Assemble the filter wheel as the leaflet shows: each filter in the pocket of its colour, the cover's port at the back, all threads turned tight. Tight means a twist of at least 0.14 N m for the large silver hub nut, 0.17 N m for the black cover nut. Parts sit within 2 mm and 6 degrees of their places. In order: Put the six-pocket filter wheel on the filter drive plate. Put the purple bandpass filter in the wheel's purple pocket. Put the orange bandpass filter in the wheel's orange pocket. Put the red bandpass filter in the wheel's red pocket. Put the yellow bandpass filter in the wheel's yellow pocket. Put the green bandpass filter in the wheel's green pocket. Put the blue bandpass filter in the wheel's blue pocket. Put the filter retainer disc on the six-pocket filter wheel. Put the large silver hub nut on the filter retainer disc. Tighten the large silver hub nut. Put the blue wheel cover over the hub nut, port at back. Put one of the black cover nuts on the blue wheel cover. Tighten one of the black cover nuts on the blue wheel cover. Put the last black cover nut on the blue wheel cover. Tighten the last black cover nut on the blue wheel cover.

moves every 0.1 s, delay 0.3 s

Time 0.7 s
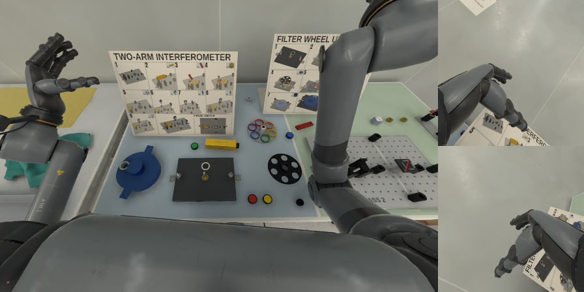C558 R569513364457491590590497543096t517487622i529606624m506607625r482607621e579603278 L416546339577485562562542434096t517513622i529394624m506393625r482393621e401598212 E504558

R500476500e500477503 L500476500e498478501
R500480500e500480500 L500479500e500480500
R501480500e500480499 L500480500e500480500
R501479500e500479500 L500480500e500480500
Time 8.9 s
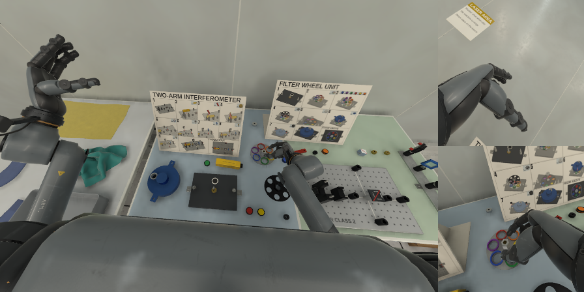C558 R561649338443576531561513578022t517518624i526571625m506544575r487540566e586611214 L416547339577485562562542434096t517513622i529394623m506393625r482393621e401598212 E504558

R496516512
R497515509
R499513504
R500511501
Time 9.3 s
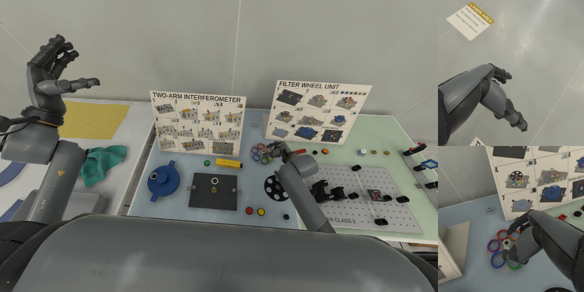C558 R560654342443576531561514578022t517519623i526573625m506544575r487540567e584614218 L416547339577485562562542434096t517513622i529394623m506393625r482393621e401598212 E504558

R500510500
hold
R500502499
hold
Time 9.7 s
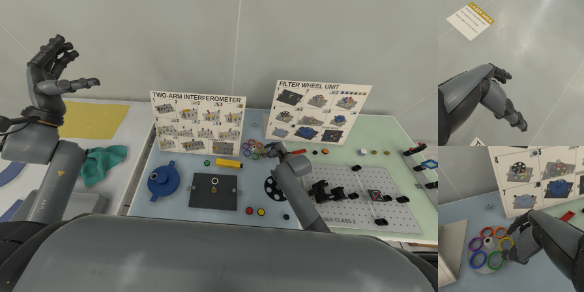C558 R559660344443576531561513578022t517519623i526573625m506544575r487540567e582615220 L416547339577485562562542434096t517513622i529394623m506393625r482393621e401598212 E504558

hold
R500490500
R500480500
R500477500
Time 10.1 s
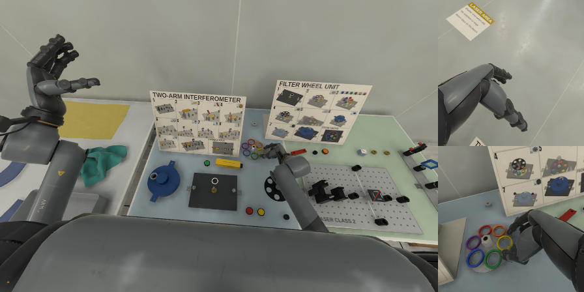C558 R559661344443576531561513578022t517519623i526573625m506544575r487540567e582615220 L416547339577485562562542434096t517513622i529394623m506393625r482393621e401598212 E504558

R500480500
R500488501
R501496501
hold
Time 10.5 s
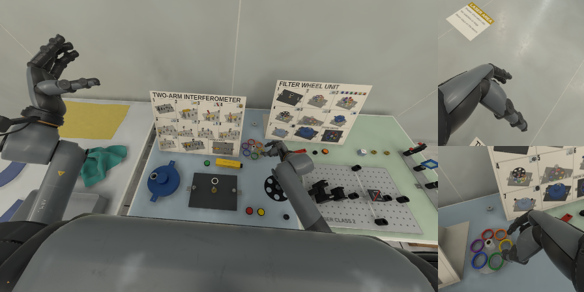C558 R559653344443576531561513578022t517519623i526573625m506544575r487540567e583614219 L416547339577485562562542434096t517513622i529394623m506393625r482393621e401598212 E504558

hold
R498489500
R495481501e505499503
R482490504500499500500
